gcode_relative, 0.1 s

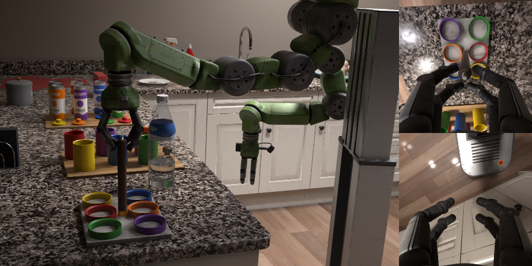R 246 -199 809, 0 0 -100, 12 99 0, 40, tips 18 -28 147, 18 28 146, -18 28 146, -18 -28 146. L 615 415 1110, 0 0 -100, 97 26 0, 25, tips 18 20 146, 18 -20 146, -18 -10 144, -18 10 143. Base. Camera 388 1614 1471, 3 -96 -26, -100 -4 3

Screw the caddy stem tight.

T1 G91 G1 X0.0 Y0.0 Z0.0 A0.0 B0.0 C0.0 S40.2
T2 G91 G1 X3.3 Y1.3 Z-0.2 A0.0 B-0.2 C11.9 S33.2
T2 M100 (index) 0.0 1.1 0.0
T2 M100 (middle) 0.0 -1.9 0.2
T2 M100 (ring) 0.0 1.9 0.2
